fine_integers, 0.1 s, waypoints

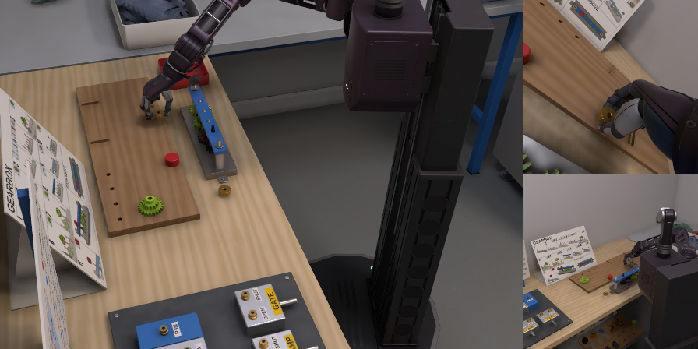R 589 -138 53, -1 0 -100, 96 29 -1, 22, tips 13 20 104, 20 55 105, 5 55 105, -8 36 47, -18 35 43. Base. Camera 362 1374 1131, -3 -76 -65, -100 1 3
58894,-13777,5326,-18696,-25181,106,2228,1323,2023,10449,2032,5485,10547,477,5536,10549,-839,3576,4696,-1816,3499,4275,0,0,0

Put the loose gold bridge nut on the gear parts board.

59022,-13737,3067,-18819,-25226,38,802,1458,3666,10001,1841,4637,10320,462,4794,10271,-885,3523,4749,-1766,3423,4332,-20,8,-2
